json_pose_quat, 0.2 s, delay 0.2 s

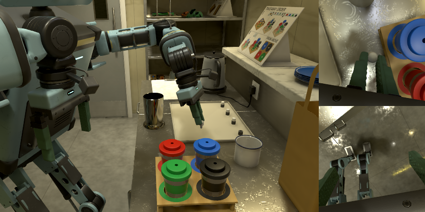R 339 -242 254, 0 0 -100, 0 -100 0, 110. L 554 132 152, 35 -6 -94, -14 -99 1, 14. Base. Camera 662 -598 517, -30 87 -40, 95 32 -1
{"right": {"position": [0.339, -0.242, 0.254], "rotation": [0.000, 1.000, 0.000, 0.000], "gripper": 0.110}, "left": {"position": [0.554, 0.132, 0.152], "rotation": [0.016, 0.982, -0.067, 0.179], "gripper": 0.014}, "base": [0.000, 0.000, 0.000]}

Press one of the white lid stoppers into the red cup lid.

{"left": {"position": [0.502, 0.050, 0.181], "rotation": [0.017, 0.981, -0.080, 0.175], "gripper": 0.008}}
